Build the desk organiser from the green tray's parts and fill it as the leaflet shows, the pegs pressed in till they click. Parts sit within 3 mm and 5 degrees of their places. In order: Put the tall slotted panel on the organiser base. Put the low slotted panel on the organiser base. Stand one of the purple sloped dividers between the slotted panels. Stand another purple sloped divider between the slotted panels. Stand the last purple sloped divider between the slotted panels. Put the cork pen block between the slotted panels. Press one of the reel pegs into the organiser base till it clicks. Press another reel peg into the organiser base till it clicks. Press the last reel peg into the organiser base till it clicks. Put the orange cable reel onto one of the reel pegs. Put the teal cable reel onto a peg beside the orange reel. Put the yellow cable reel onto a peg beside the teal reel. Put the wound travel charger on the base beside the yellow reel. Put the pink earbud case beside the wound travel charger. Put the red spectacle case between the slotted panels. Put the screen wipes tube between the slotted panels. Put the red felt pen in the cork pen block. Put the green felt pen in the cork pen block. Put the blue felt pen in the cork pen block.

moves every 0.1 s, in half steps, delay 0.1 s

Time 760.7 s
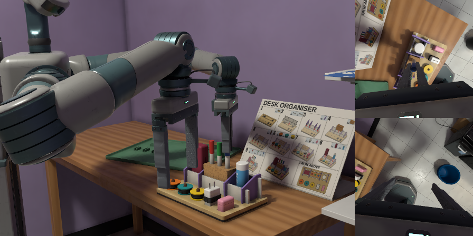C510 R497573473500600500457500410128e443529412 L535594589500600501466501406015e490520662

hold
hold
hold
L498500501500500500520
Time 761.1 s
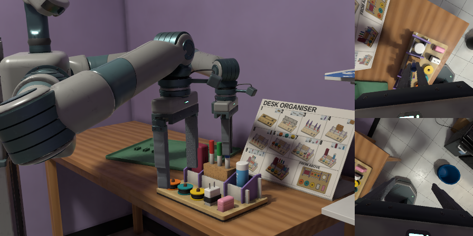C510 R497573473500600500457500410128e443529412 L535595589500600501466501406015e491521662

hold
hold
hold
L498490501
L497468503
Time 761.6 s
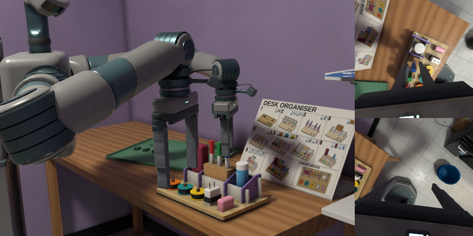C510 R497573473500600500457500410128e443529412 L535596589500600501466501406035e491521662

L496440507
L489410518
L481390532e480436527
L469382551e470430548
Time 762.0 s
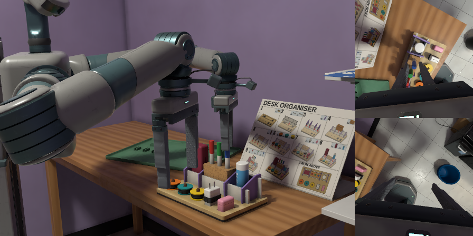C510 R497573473500600500457500410128e443529412 L535589590500600501466501406035e490517663

L458384573e460432566
L447400591e451444584
L440418601e443458596
L440440601e445472592
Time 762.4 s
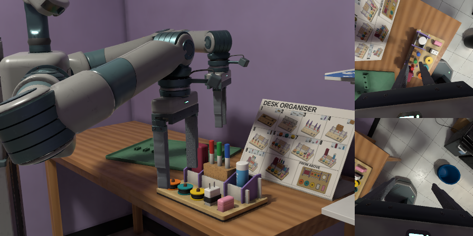C510 R497573473500600500457500410128e443529412 L530572599501600501466501406035e485507672

L446458595e447482585
L455474579
L463486562
L473498544
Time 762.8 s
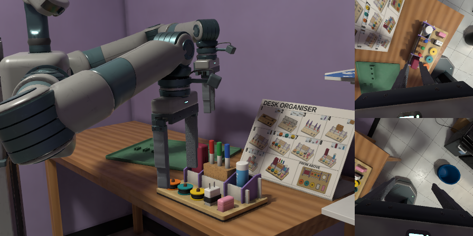C510 R497573473500600500457500410128e443529412 L522564614501600500466501406035e476503686

L481508530
L488516520
L492522512
L494522507
